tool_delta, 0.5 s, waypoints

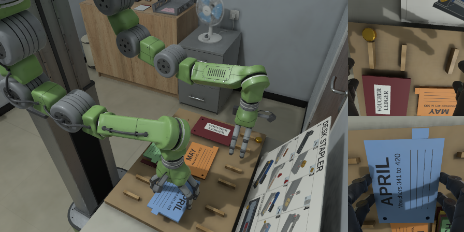R -16 683 446, 0 100 0, -87 0 48, 100, tips 18 -59 147, 18 57 147, -18 57 147, -18 -59 147. L 235 675 666, 1 100 0, -42 0 -91, 126, tips 18 86 139, 18 -86 139, -18 -86 139, -18 86 139. Base. Camera 1619, -2 64 76, 100 3 0

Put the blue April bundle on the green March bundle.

R349620475500502498486t500513501i500478501m500479500r500525501 L499500500t500500500i500500500m500500500r500500501 B500500500
